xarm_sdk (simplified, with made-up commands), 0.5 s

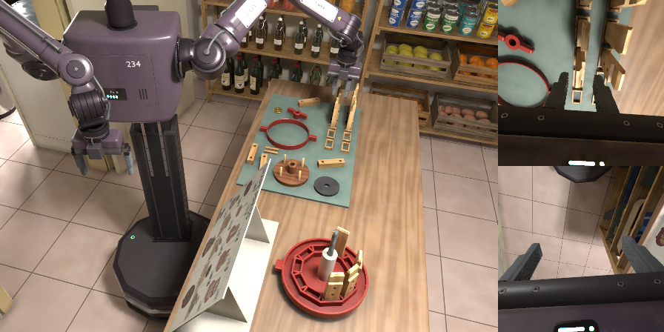R 313 -33 1100, 1 0 -100, 0 100 0, 110. L -172 694 1017, 1 0 -100, 30 95 0, 33. Base. Camera 1082 305 1856, -72 3 -70, 3 100 2
right.set_servo_cartesian([312.8, -32.7, 1099.7, -179.8, 0.4, -179.9])
right.set_gripper_position(850)
left.set_servo_cartesian([-171.7, 694.2, 1017.2, 179.8, 0.3, 162.7])
left.set_gripper_position(255)
base.move(0.0, 0.0, 0.0)

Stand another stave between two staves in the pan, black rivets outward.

right.set_servo_cartesian([321.0, -34.4, 1097.2, -180.0, -0.2, -180.0])
left.set_servo_cartesian([-163.8, 692.7, 1019.5, 179.8, -0.3, 162.6])
base.move(3.9, -1.1, 0.0)
